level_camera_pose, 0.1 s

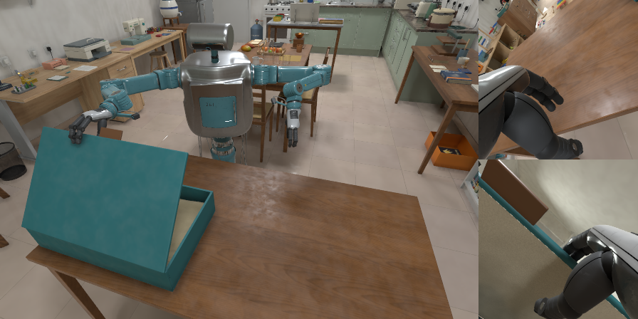R -512 456 712, -24 66 -71, -20 -75 -63, 54, tips 15 12 124, 21 81 125, 4 81 125. L 212 642 991, -1 100 0, -3 0 100, 57, tips 15 -11 124, 21 -83 125, 4 -83 125. Base. Camera 1592, -1 60 80, 100 2 0
R372614428476566429480425437054t500500500i500500500m500500500 L553660498499600500497500600057t500500500i500500500m500500500 B500500500

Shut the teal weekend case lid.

R373617431477566428479424438054t500501500m500499500 Li500501500
